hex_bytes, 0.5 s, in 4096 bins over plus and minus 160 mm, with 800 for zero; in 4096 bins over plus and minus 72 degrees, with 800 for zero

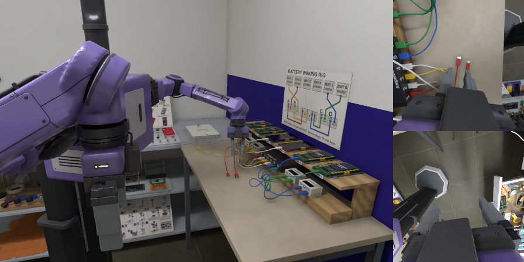R -128 241 333, 0 100 0, 21 0 -98, 94. L 182 446 1075, -2 97 -24, -100 0 5, 29. Base. Camera 556, 0 30 95, 100 1 0

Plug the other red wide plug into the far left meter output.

8008008008008008000007DE7FA8C08027FF7F5B1B800800800
